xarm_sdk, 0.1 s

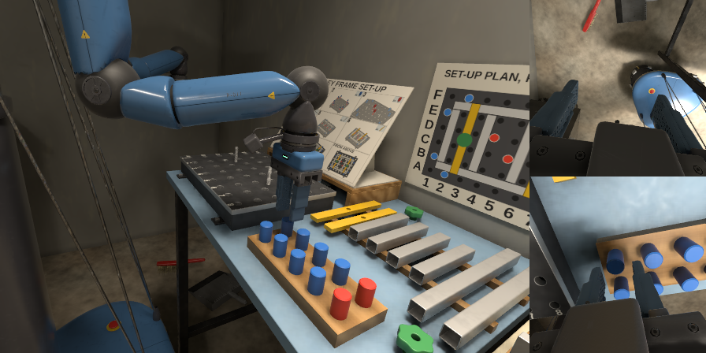R 372 -391 84, 0 0 -100, -5 -100 0, 36. L 433 464 132, 0 0 -100, 0 -100 0, 94. Base. Camera 35 -772 331, 54 77 -34, 83 -55 9
right.set_servo_cartesian([372.0, -390.8, 83.9, 179.9, 0.2, -2.8])
right.set_gripper_position(329)
left.set_servo_cartesian([433.2, 464.1, 131.7, 180.0, 0.0, 0.0])
left.set_gripper_position(850)
base.move(0.0, 0.0, 0.0)

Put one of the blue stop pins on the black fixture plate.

right.set_servo_cartesian([374.0, -388.5, 66.6, 179.9, 0.2, -2.8])
left.set_servo_cartesian([433.3, 464.2, 131.6, 180.0, 0.0, 0.0])
